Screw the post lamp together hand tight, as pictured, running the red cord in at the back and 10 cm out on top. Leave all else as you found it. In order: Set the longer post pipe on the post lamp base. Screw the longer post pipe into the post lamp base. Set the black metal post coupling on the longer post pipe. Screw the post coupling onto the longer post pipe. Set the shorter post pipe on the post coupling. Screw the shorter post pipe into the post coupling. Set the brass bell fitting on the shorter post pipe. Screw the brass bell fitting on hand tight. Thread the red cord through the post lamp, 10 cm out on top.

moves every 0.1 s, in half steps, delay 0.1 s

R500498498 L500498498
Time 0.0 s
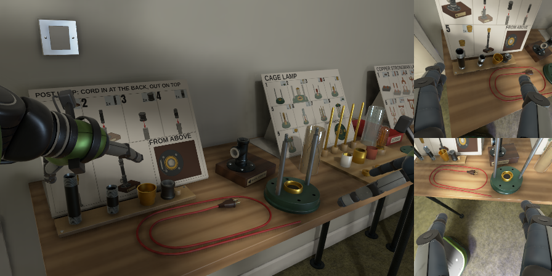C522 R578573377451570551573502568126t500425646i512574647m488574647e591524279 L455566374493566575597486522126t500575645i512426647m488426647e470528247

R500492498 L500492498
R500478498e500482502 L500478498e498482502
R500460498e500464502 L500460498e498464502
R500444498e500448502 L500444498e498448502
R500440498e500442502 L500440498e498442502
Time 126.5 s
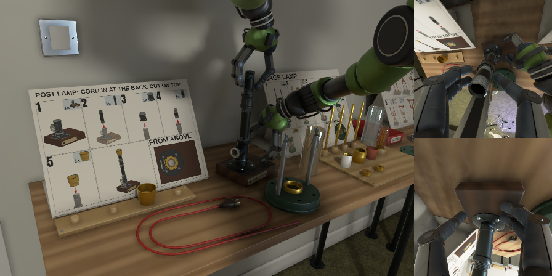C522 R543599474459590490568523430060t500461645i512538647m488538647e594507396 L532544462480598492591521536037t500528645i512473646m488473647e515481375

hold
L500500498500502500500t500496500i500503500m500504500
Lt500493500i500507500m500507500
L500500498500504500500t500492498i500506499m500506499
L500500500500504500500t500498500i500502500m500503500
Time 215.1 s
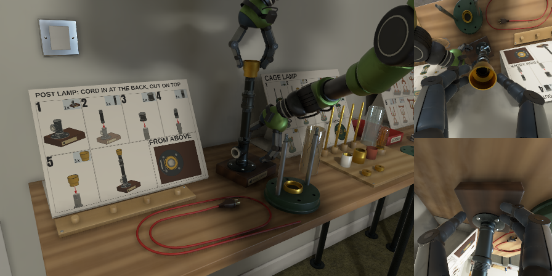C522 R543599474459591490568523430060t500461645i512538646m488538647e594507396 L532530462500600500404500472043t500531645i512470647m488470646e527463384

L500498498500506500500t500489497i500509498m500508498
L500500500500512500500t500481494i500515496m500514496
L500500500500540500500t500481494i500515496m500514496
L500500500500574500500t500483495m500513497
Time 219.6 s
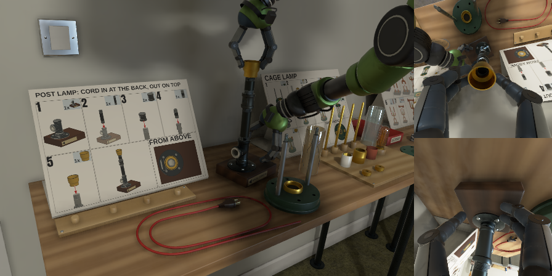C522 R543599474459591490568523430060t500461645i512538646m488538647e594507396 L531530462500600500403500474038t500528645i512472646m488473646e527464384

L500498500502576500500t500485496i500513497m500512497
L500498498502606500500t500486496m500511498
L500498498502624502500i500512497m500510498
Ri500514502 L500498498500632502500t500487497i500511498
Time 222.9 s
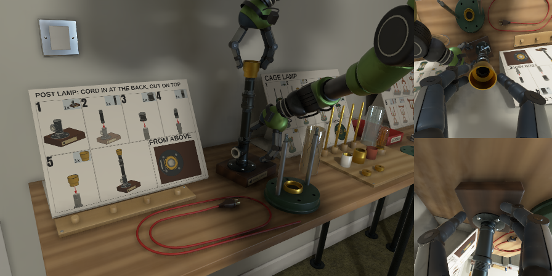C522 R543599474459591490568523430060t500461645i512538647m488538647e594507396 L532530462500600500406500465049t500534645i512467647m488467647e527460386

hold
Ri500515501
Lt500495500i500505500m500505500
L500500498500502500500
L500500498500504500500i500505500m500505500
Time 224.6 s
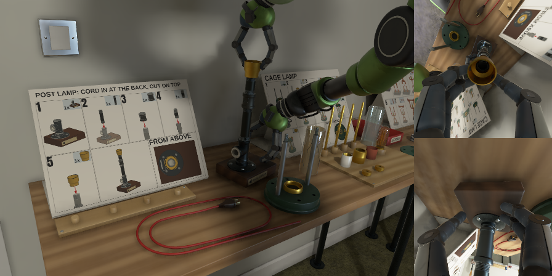C522 R543599474459590489567523429060t500461645i512539646m488538647e594507396 L533530464502600500415501553030t500523643i512470647m488482645e524484371

Lt500491498i500514497m500497501
Ri500513503 Lt500492498i500513497m500496501
Lt500492498i500515496
Ri500515503
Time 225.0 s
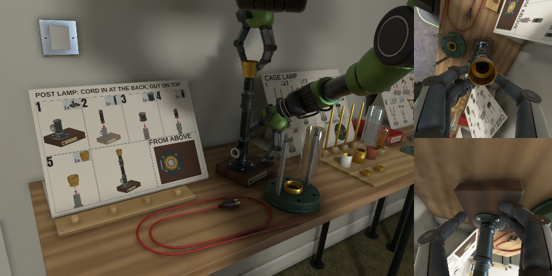C522 R543599474459591490567523430059t500461645i512537646m488538647e594507396 L532530463500600501428500570034t500526645i512470647m488479645e523487368

Li500513497m500501500
Ri500517502 Li500512497
Ri500518502 Lt500498501i500503501m500494502
Lt500517505i500487504m500479505
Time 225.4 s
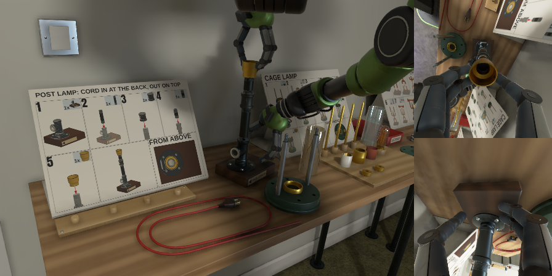C522 R543599474459590490567523430058t500461645i512535647m488538647e594507396 L532530463500600501429500570036t500528645i512472647m488477646e523488367

Ri500519502 Lt500537503i500469504m500461504
Lt500541499i500461500m500462500
Ri500520501 Li500470496m500473496
Ri500521501 Lt500515496i500481495m500483495
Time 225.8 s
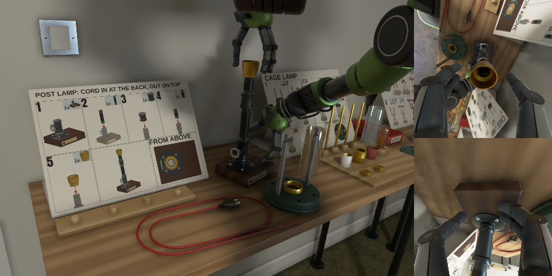C522 R543599474459591490568523430058t500461645i512535647m488538647e594507396 L532530462500600500429500570098t500560650i512445651m488443651e523488367

Lt500507498m500490497
Ri500521501
R504510489i500522501 L498494498t500496500i500505500m500505500
R505490493501498504500 L499474496500502500500t500488500i500512500m500512500
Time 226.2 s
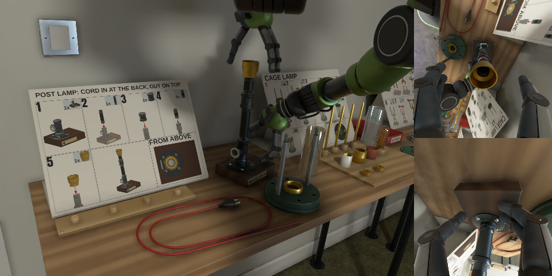C522 R543599474459590490568523430058t500461645i512536647m488538647e594507396 L532530462500600500429500570126t500575646i512427647m488426647e523488367

R507466496i500523500 L501454487500504500500i500512500m500512500
R510442498501498504500 L507444458500508500500t500490499i500511499m500510499
R508422498i500510499 L516444421500510500500t500490500i500511500m500511500
R503410497502500502500i500488500 L521460379500514500500t500489500i500512500m500511500
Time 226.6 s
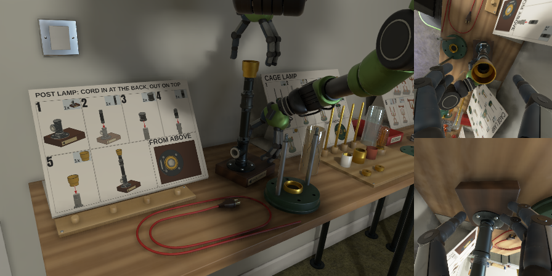C522 R544596474458590490568524431068t500461645i512555648m488538647e595509393 L532525461500600500430500572105t500563646i512441647m488440647e523489366

R501408494i500483500 L524478352500514500500t500489500i500512500m500512500
R498408492498504500500i500484499 L527496337500516500500t500489500i500512496m500512497
R498414492497508503500 L525516339498514500500t500489495i500512490m500512492
R499434486492516510500 L525552356498516500500t500489491i500513485m500513486
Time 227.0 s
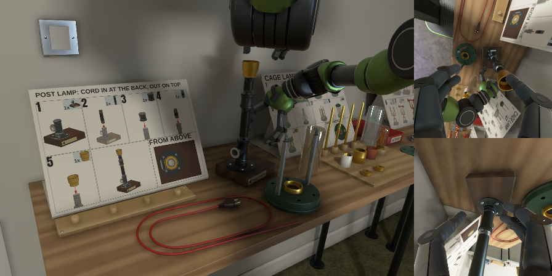C522 R544582474457590491568525431061t500461645i512542647m488538647e596511386 L536520442500600501436499577077t500549646i512455646m488454646e523500352

R502454479487522515500 L523588375498516500500t500487485i500511488m500511487
R502472473484528520500 L518620394498516500500t500489488i500509493m500510492
R502482469482530522500 L515636407498514500500t500489493i500503498m500503497
R501488467483532524500 L514644413498514500500t500497497i500503499m500503499
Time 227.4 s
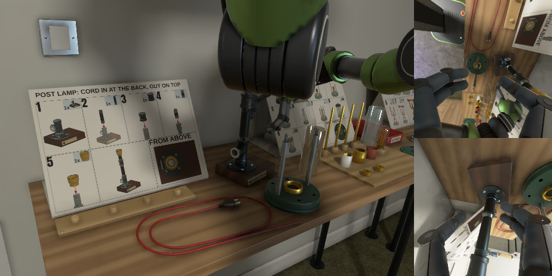C522 R544574472450586490559525423060t500461645i512538646m488538647e598513380 L540531421500600501442499582046t500533632i512470631m488470632e519510333

R501490467483532524500 L513646417500514498500t500497499i500502500m500503500
R501490467483532524500 L514648419500514498500t500498498i500502499m500502499
R501490467483532524500 L512650422500514498500t500495498i500503499m500503499
R501492465483532524500 L511650426500516500500t500498499i500501499
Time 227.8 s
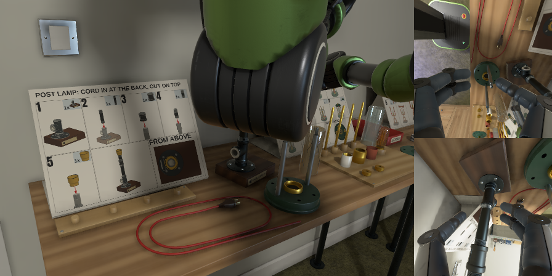C522 R544571467438578492541523412060t500461645i512538646m488538647e600515372 L542554409500600500449500586038t500528629i512473631m488473631e514515317

R501492467483532524500 L509650435500516500500t500500501i500500501m500501500
R501492467483532524500 L507640456502514500500m500500501
R501492467485530524500 L503626477502512498500
R500492469486528521500 L501602494502510498500m500499500
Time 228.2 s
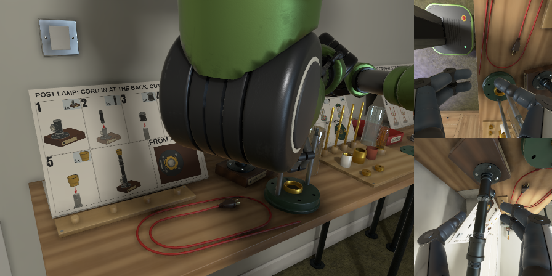C522 R544570462428569496522519404060t500461645i512538646m488538647e601516364 L544577399499600500456500590035t500527629i512474631m488475630e509516308

R499492476488524519500 L498576500
R500496482491516514500 L498548502
R499496488494510509500 L498528502500502500500
hold
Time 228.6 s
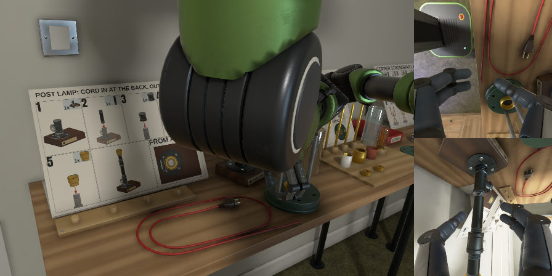C522 R544569459421561502508513401060t500461645i512538646m488538647e602517357 L544591398500600500460500592036t500527629i512474631m488474631e510516309

hold
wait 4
R499500496 L499500496
L501500496
hold
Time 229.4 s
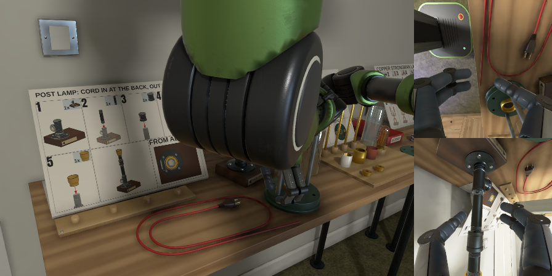C522 R544569458419559503505512401060t500461645i512538646m488538647e602517356 L544593399500600500460500592036t500527629i512474631m488474630e510516309

R499498496
R499498496
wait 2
R500500498 L500500498
R500510498e500512500 L500510498e500512498
R500524498e500526500 L500524498e500526498
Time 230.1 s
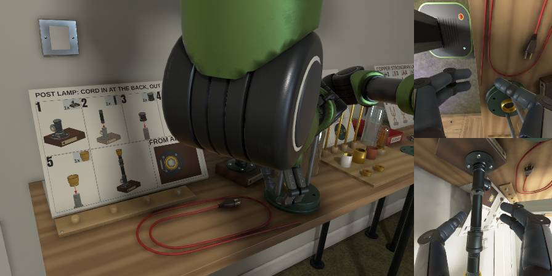C522 R544569458420559503505512401060t500461645i512538646m488538647e602517356 L544593399500600500460500592036t500527629i512474631m488474630e510516309

R499536496e500538498 L500536498e500538498
R500536498e500538498 L500536498e500538498
L500524498
hold
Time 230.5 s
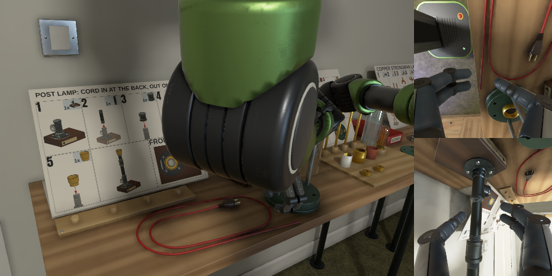C522 R544574458420559503505512401060t500461645i512538646m488538647e602521356 L544598399500600500460500592036t500527629i512474631m488474630e510521309

hold
R499500496
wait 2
L494514491502498500500t500492500i500509500m500508500
L489530486t500498499i500502499m500501500
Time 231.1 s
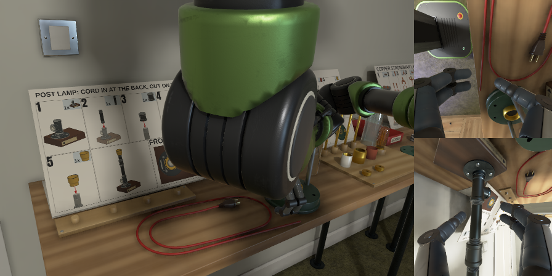C522 R544575458419559503505512401060t500461645i512538646m488538647e602523356 L544599399500600500460500592036t500527629i512474631m488474630e510522309

L486544481502496500500t500491496i500507497m500507498
L486548483500496500500t500495500i500505500m500505500
L488552484500496500500t500496501
L491554488t500498502i500504501m500504501
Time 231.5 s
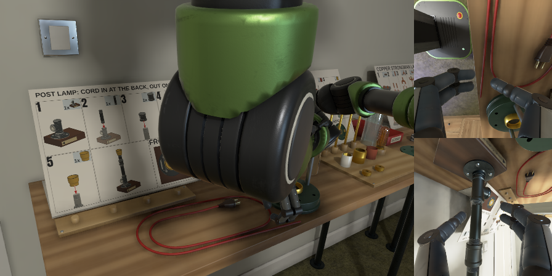C522 R544575458420559503505512401060t500461645i512538646m488538647e602523356 L542605397500600500459500591021t500519627i512481629m488480630e510522308

L494552493i500501500m500501500
L497546497t500491495i500507497m500506497
L500532498t500498500i500502500m500503500
Lt500496498i500503499m500504499
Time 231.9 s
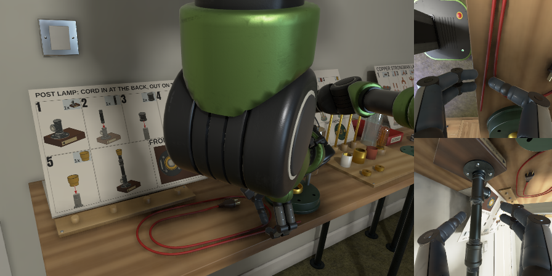C522 R544575458420559503505512401060t500461645i512538646m488538647e602523356 L541613396500600500458500591014t500516628i512485630m488484630e511522310

Lt500503503i500499502m500500502
Lt500502502i500499501
Lm500499501
Lt500503502
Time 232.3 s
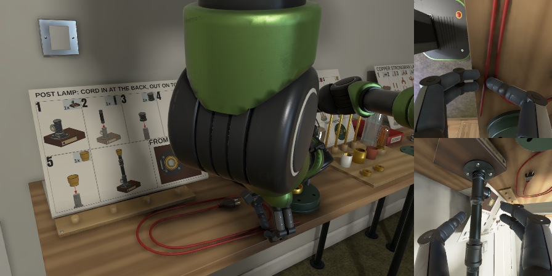C522 R544575458420559503505512401060t500461645i512538646m488538647e602523356 L541615396500600500458500591010t500514628i512486631m488486631e511522311

Lt500498502i500504500m500504500
Lt500497501i500505500m500505500
Lt500496501i500505500m500505500
Lt500496501i500505500m500505500
Lt500496501i500505500m500505500
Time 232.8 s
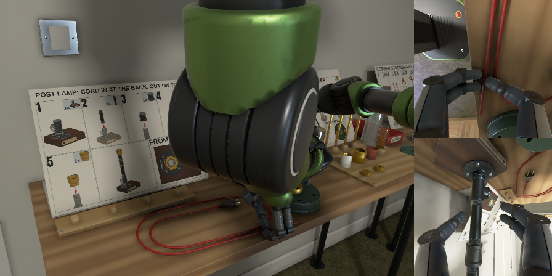C522 R544575458420559503505512401060t500461645i512538646m488538647e602523356 L541615396500600500458500591004t500511629i512490631m488490631e511522311

Lt500496501i500505500m500505500
Lt500495501i500505500m500505500
Lt500495500i500506499m500506499
Lt500499499i500502499m500502499
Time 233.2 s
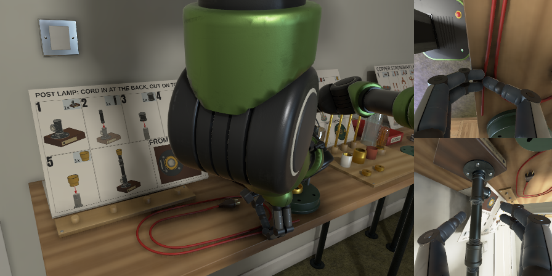C522 R544575458420559503505512401060t500461645i512538646m488538647e602523356 L541614396500600501458499591000t500508630i512494632m488494632e511522311

Lt500496497i500504497m500504497
Lt500494496i500505496m500506496
L499504494t500492496i500506496m500506496
L499500494i500506497
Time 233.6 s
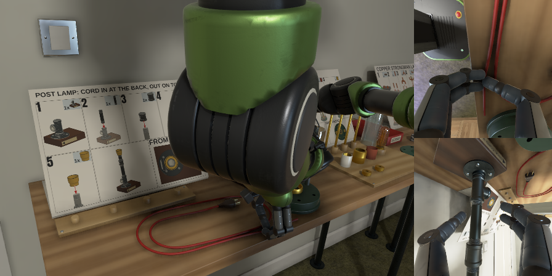C522 R544575458420559503505512401060t500461645i512538646m488538647e602523356 L541615396500600500458500591000t500508629i512495631m488495632e511522311

L499482494
L497462497
L487448507506498499500t500493496
L471446518512496498500
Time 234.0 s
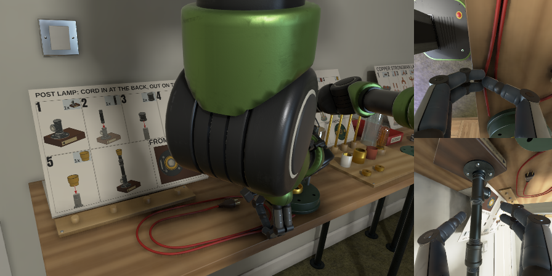C522 R544575458420559503505512401060t500461645i512538646m488538647e602523356 L541613396500600500458500591000t500507630i512495632m488495632e510522310

L458458531518494496500
L447472540522494495500
L440482545523492495500
L439486548523492495500
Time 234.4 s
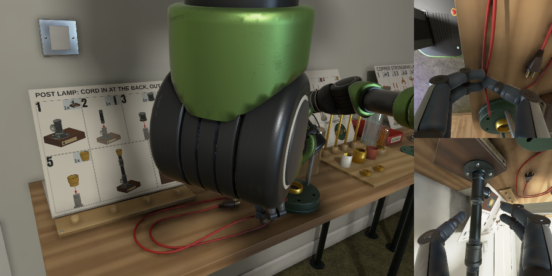C522 R544575458419559503505512401060t500461645i512538646m488538647e602523356 L536606400502600508455494589000t500507630i512495632m488495632e508523306

L439488550523492495500
L441490551523492495500
L444494555523492495500
L445496557523492495500
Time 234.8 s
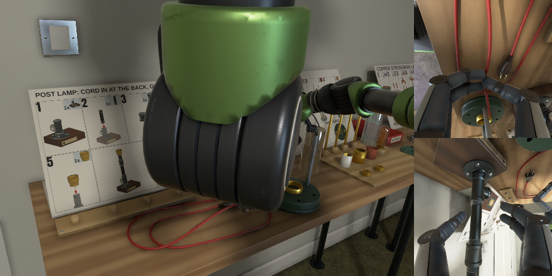C522 R544575458420559503505512401060t500461645i512538646m488538647e602523356 L526604408504598520451485586000t500507630i512495632m488495632e507523305

L447496558523494495500
L447496558523494495500
L449496560523494495500
L449496560523492495500
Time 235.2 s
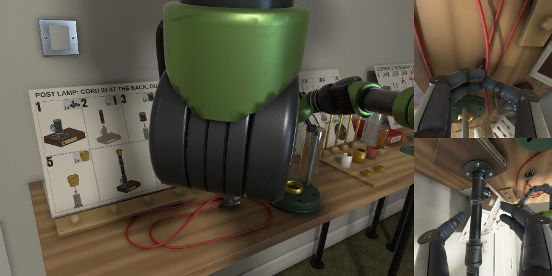C522 R544575458420559503505512401060t500461645i512538646m488538647e602523356 L518603418506595532447476582000t500507630i512495632m488495632e507523307

L449496560523492495500
L449498558523492495500
L454498553522494495500
L460498543518496496500
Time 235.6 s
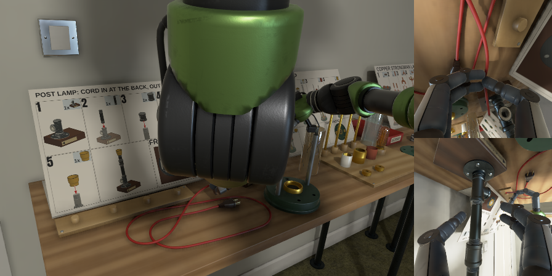C522 R544575458420559503505512401060t500461645i512538646m488538647e602523356 L510603428507590543443468576000t500507630i512495632m488495632e507522312

L472496531512496498500
L483498518508498498500
hold
L497498503
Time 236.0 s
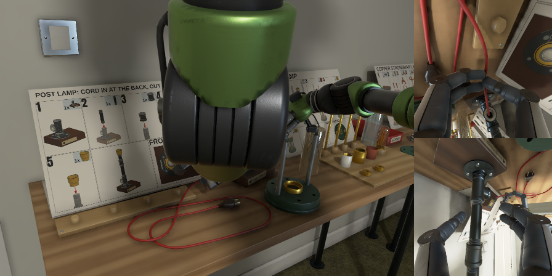C522 R544575458420559503505512401060t500461645i512538646m488538647e602523356 L505603434508586550441463572000t500507630i512495632m488495631e507522316

hold
hold
hold
L510498508491496508500
L520496516483492516500
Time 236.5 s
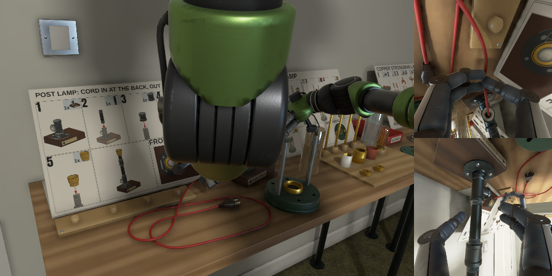C522 R544575458420559503505512401060t500461645i512538646m488538647e602523356 L504603435508586551441463572000t500507630i512495632m488495631e507522317

L528494525481492518500
L530492526486494513500
L530492526
L530492526498498500500
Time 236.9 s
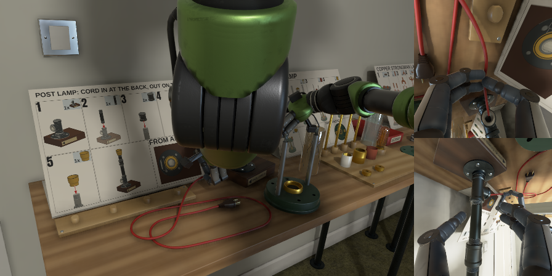C522 R544575458420559503505512401060t500461645i512538646m488538647e602523356 L507602438500590544441464572000t500507630i512495632m488495631e509520323

L528492527503498497500
L528494525505500495500
L528492527508500490500
L528494525510500488500
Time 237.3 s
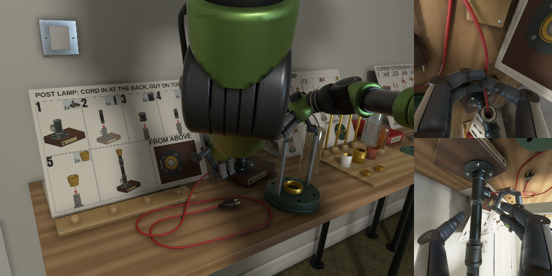C522 R544575458420559503505512401060t500461645i512538646m488538647e602523356 L512601442499589545440464572000t500507630i512495632m488495631e510519329

L528492527510500488500
L528492525508502490500
L526488525507502492500
L525486523505500495500
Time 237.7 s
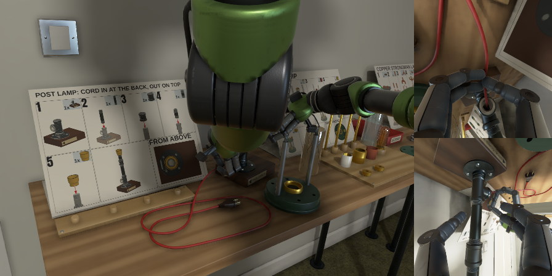C522 R544575458420559503505512401060t500461645i512538646m488538647e602523356 L517600447505587549438464570000t500507630i512495632m488495631e511518332

L526482525505500495500
L523482524
L518486517
hold
